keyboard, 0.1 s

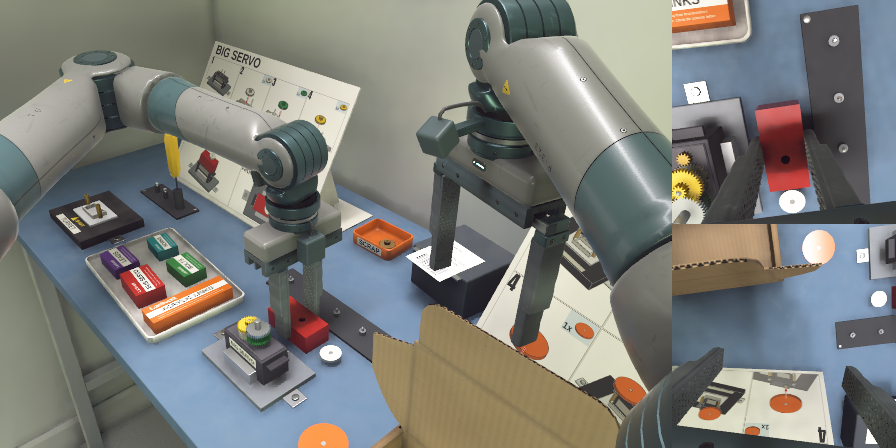R 150 383 493, 0 100 0, -45 0 90, 128. L -55 560 655, 0 100 0, 74 0 67, 41. Base. Camera 583, 0 52 85, 100 0 0

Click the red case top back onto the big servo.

L> r6 x10
